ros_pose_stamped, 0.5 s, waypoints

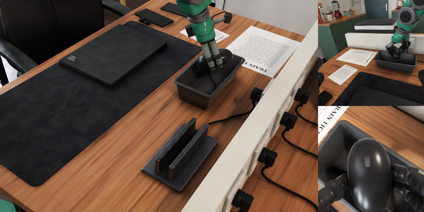R 878 -255 112, 40 -13 -91, -43 -90 -6, 53, tips 0 -36 145, 12 33 147, -12 34 147. L 654 89 296, 77 -59 -22, -63 -76 -16, 126, tips 0 75 145, 12 -74 147, -12 -74 147. Camera 263 -937 683, 41 64 -65, 86 -50 5
right_pose: {position: {x: 0.8782, y: -0.2545, z: 0.1121}, orientation: {x: 0.951, y: -0.220, z: 0.214, w: 0.017}}
right_gripper: {position: 0.0527}
right_thumb: {thumb_x: 0.0000, thumb_y: -0.0364, thumb_z: 0.1453}
right_index: {index_x: 0.0115, index_y: 0.0331, index_z: 0.1466}
right_middle: {middle_x: -0.0115, middle_y: 0.0338, middle_z: 0.1467}
left_pose: {position: {x: 0.6542, y: 0.0887, z: 0.2962}, orientation: {x: 0.715, y: -0.311, z: 0.607, w: 0.152}}
left_gripper: {position: 0.1261}
left_thumb: {thumb_x: 0.0000, thumb_y: 0.0751, thumb_z: 0.1454}
left_index: {index_x: 0.0115, index_y: -0.0741, index_z: 0.1465}
left_middle: {middle_x: -0.0115, middle_y: -0.0741, middle_z: 0.1465}

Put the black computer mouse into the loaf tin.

right_pose: {position: {x: 0.8760, y: -0.2510, z: 0.0570}, orientation: {x: 0.952, y: -0.217, z: 0.215, w: 0.016}}
right_gripper: {position: 0.0379}
right_thumb: {thumb_x: 0.0000, thumb_y: -0.0228, thumb_z: 0.1429}
right_index: {index_x: 0.0115, index_y: 0.0215, index_z: 0.1446}
right_middle: {middle_x: -0.0115, middle_y: 0.0222, middle_z: 0.1447}
left_pose: {position: {x: 0.6542, y: 0.0886, z: 0.2962}, orientation: {x: 0.715, y: -0.311, z: 0.607, w: 0.152}}
